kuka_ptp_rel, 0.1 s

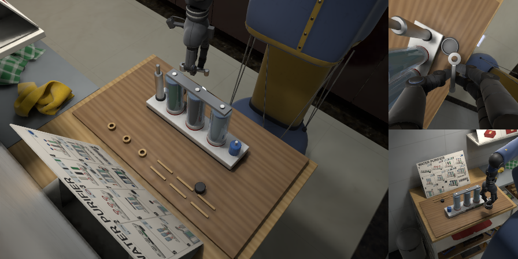R joints 127 39 -118 141 -66 15 -11, 504 -165 129, 1 1 -100, -95 -32 -1, 6, tips 0 -15 176, 15 14 178, -15 14 177. Torso joints 573. Camera 1069 230 760, -48 -32 -82, -60 80 4

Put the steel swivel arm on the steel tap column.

PTP_REL {A1 2.46, A2 0.98, A3 0.18, A4 -1.26, A5 -1.10, A6 3.07, A7 -10.15}
GRIP(0.0)
SET_torso({t1 -2.6})
